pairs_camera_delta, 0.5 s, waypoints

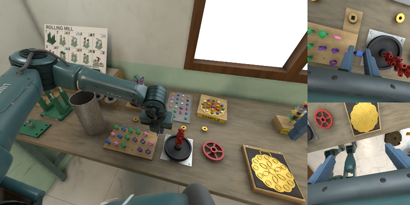R 382 84 298, 0 75 66, 96 18 -21, 110. L 17 111 549, 6 58 81, 97 15 -18, 22. Base. Head 16 41. Camera 546, 0 -75 -66

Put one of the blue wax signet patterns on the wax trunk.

R: position x=+0 y=+0 z=+0 rotation rx=+0.0 ry=+0.0 rz=+0.0 | L: position x=+96 y=-8 z=+17 rotation rx=-18.8 ry=-3.0 rz=+2.2 grip=-1
